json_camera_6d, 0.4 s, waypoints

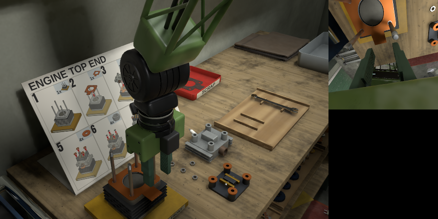R -14 139 664, 1 84 54, 69 -39 61, 38. Base. Camera 614, -1 -84 -54
{"arm": {"position": [-0.014, 0.139, 0.664], "rotation": [-0.722, -0.367, 0.587, 0.692, -0.393, 0.606], "gripper": 0.038}, "base": [0.000, 0.000, 0.000]}

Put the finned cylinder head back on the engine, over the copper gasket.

{"arm": {"position": [0.084, 0.088, 0.759], "rotation": [-0.722, -0.367, 0.587, 0.692, -0.393, 0.606], "gripper": 0.038}, "base": [0.000, 0.000, 0.000]}
